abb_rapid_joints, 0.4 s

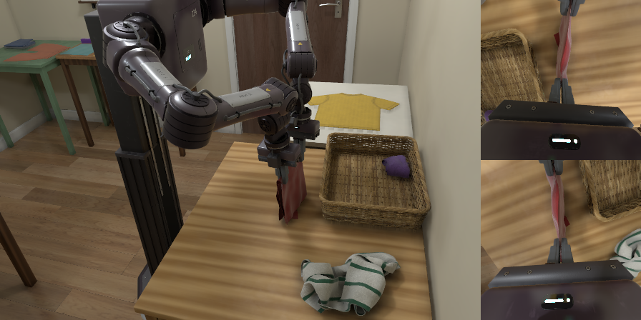R joints 73 40 -95 108 -71 -19 76, 416 -105 152, 8 11 -99, 98 -20 5, 3. L joints 91 19 -116 97 -56 -2 66, 441 17 152, 3 -14 -99, -98 19 -6, 3. Torso joints 824. Base. Camera 620 -1000 820, -29 79 -54, 95 30 -8
T_ROB_R: MoveAbsJ [72.6,40.1,-94.8,108.4,-70.5,-19.3,75.7], vmax, fine, tool0;
T_ROB_R: g_MoveTo 3.0;
T_ROB_L: MoveAbsJ [90.9,18.8,-116.4,96.8,-55.7,-2.2,65.9], vmax, fine, tool0;
T_ROB_L: g_MoveTo 2.5;
Set_torso [824.2];
Set_base [0.0,0.0,0.0];

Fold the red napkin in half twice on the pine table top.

T_ROB_R: MoveAbsJ [69.4,40.4,-98.5,114.3,-67.1,-27.7,79.4], vmax, fine, tool0;
T_ROB_R: g_MoveTo 5.8;
T_ROB_L: MoveAbsJ [88.1,21.7,-118.4,104.7,-52.9,-11.1,67.9], vmax, fine, tool0;
T_ROB_L: g_MoveTo 0.5;
Set_base [0.0,0.1,0.0];
